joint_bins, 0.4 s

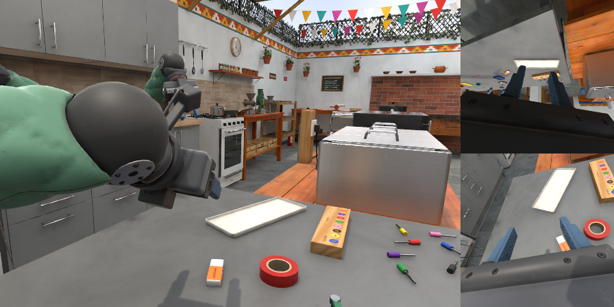R joints 8 80 -10 116 -53 49 -50, 665 -416 203, 36 80 -48, 89 -46 -9, 76. L joints 54 40 -36 119 -100 89 -15, 715 118 281, 24 -56 -80, 96 25 11, 40. Torso joints 635. Camera 627 -852 335, 22 96 -18, 97 -22 2

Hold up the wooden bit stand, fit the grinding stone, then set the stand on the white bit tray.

156 115 109 121 105 143 144 176 132 123 122 118 129 131 113 94 128
